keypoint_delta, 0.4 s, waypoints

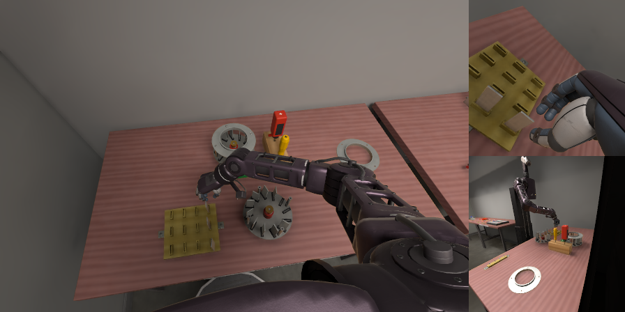R -80 673 284, 0 100 0, -99 0 -14, 17, tips 12 25 105, 19 54 105, 5 54 105, -8 34 55, -18 33 50. Base. Head -14 56. Camera 797, 0 83 55, 100 0 0

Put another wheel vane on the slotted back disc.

R483526496505500501496500499t500500500i500500500m500500500r500500500l501500499 B500500500
